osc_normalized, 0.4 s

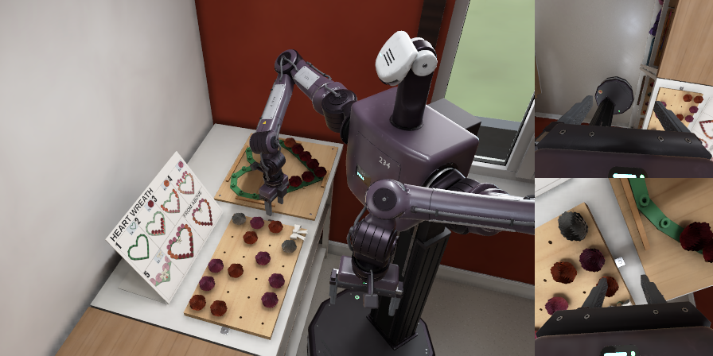R 237 -349 69, 0 0 -100, -92 -40 0, 60. L 372 256 385, 0 0 -100, 72 -70 0, 110. Base. Camera 768 614 1213, -34 -65 -67, -87 50 -4

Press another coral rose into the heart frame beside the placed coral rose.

[0.138, 0.248, -0.042, -0.003, 0.005, 0.079, -0.08, 0.003, 0.003, -0.001, 0.000, 0.000, 0.000, -1.00, 0.000, 0.000, 0.000]
